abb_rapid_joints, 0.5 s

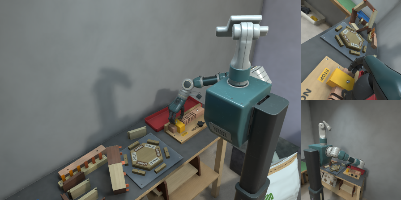R joints 47 49 -69 89 96 -56 -64, 478 -129 93, -1 0 -100, 2 100 0, 52, tips 15 13 124, 23 80 125, 6 80 125, -10 40 66, -21 39 60. Torso joints 812. Base. Camera -408 822 1186, 62 -52 -59, -67 -74 -5
MoveAbsJ [46.6,49.0,-69.4,89.4,96.4,-56.0,-64.2], vmax, fine, tool0;
g_MoveTo 51.7;
Set_thumb [15.1,13.4,124.3];
Set_index [23.5,80.0,125.2];
Set_middle [6.5,80.2,125.4];
Set_ring [-10.0,40.2,65.8];
Set_little [-21.4,39.3,59.9];
Set_torso [811.6];
Set_base [0.0,0.0,0.0];

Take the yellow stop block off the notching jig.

MoveAbsJ [45.0,47.6,-69.4,86.7,96.2,-54.6,-66.8], vmax, fine, tool0;
g_MoveTo 51.6;
Set_thumb [15.2,13.3,124.3];
Set_index [23.4,79.4,125.2];
Set_middle [6.4,80.3,125.3];
Set_little [-21.2,39.3,60.0];
Set_base [0.0,-0.1,0.0];
